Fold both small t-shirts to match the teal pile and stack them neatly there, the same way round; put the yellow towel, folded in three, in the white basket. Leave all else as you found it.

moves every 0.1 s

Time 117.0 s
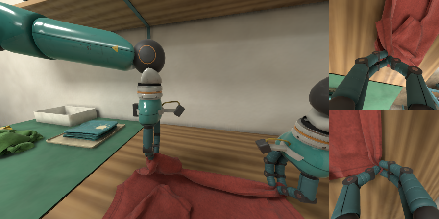C514 R572561305504596527514473595000t500483643i512497644m488496644e613469241 L492546313500600500495500400000t500512644i512501646m488501645e419475303 E518514

R499502496505500499500 L497510487500492500500
R499503496504500500500e502499496 L498511487499491500500
R499502496504500500500 L498511488499491500500
R500502496504500499500 L498511488500492500500
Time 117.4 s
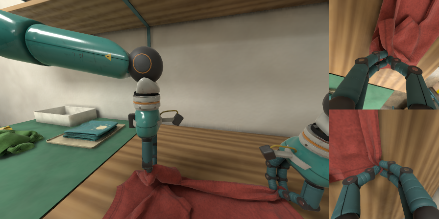C514 R571562303505594533514466593000t500483643i512497644m488496644e614469239 L491551308500600500508500400000t500512644i512501646m488501645e418477302 E518514

R500503495504500499500 L497513487500492500500
R500502497505500500500 L498512488500492500500
R499502497505500500500 L498511488500492500500
R499503496504500499500 L498511487500492500500
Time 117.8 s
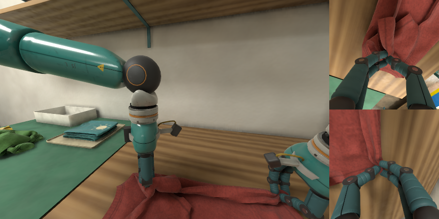C514 R571563302506592539514460591000t500483643i512497644m488496644e616471237 L490556302500600500520500402000t500512644i512501646m488501645e417481302 E518514

R499502496505500499500 L498511487500493500500
R499502496505500499500 L498510487500493500500
R499502495505500499500 L498510487500493500500
R499502496504500500500 L499509489500494500500
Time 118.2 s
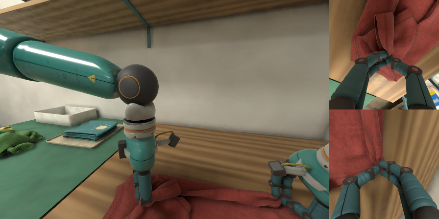C514 R571564300507589546513454588000t500484643i512497644m488496644e618474235 L490561297500600500530500405000t500512644i512501646m488501645e417484302 E518514

R500502497504500500500 L499507491500495500500
R500502498 L499505493500496500500
R500502498502500499500 L499504494
L500503497500499501500
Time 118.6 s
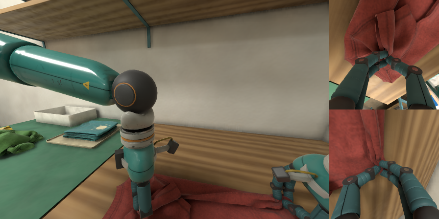C514 R571564299508587549513450586000t500484643i512497644m488496644e619475233 L489563294500600500535500406000t500512644i512501646m488501645e417486301 E518514

hold
hold
hold
L500500499
R500500499 L500500498
